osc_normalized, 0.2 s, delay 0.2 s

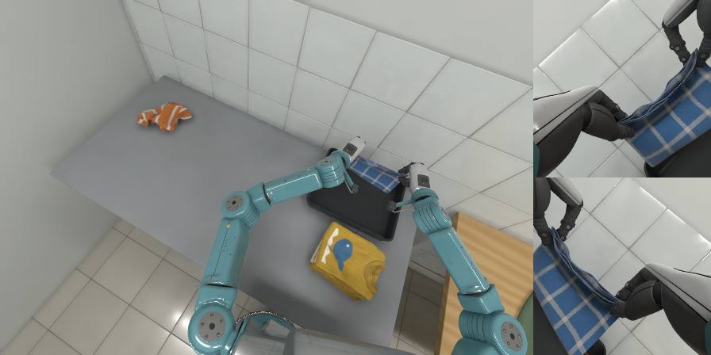R 776 -83 1010, 56 12 -82, 80 18 57, 1, tips 15 34 126, 21 49 125, 4 51 126. L 776 95 1010, 56 -11 -82, -80 16 -57, 0, tips 15 -34 126, 22 -50 125, 4 -49 126. Base. Camera 185 195 1692, 45 16 -88, 45 -89 7

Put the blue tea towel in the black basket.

[0.069, -0.007, -0.049, 0.000, 0.000, 0.000, 1.00, 0.000, 0.000, 0.000, 0.000, 0.000, 0.000, 0.000, 0.000, 0.000, 0.070, -0.011, -0.047, 0.000, 0.000, 0.000, 1.00, 0.000, 0.000, 0.000, 0.000, 0.000, 0.000, 0.000, 0.000, 0.000, 0.000, 0.000, 0.000]
